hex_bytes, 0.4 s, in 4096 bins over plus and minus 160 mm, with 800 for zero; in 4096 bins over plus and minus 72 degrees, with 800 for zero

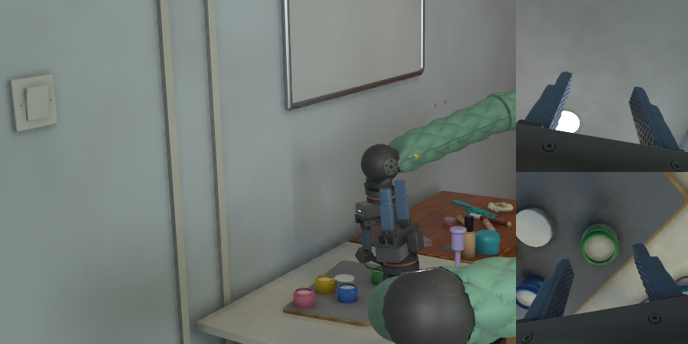R 257 635 1817, 0 100 0, 92 0 39, 62. L 231 400 1479, -8 -100 6, -51 -1 -86, 60. Camera 717, -1 23 97, 100 4 0

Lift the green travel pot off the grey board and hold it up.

7F87FE86680380580A6FC7977E67827F979D80A744
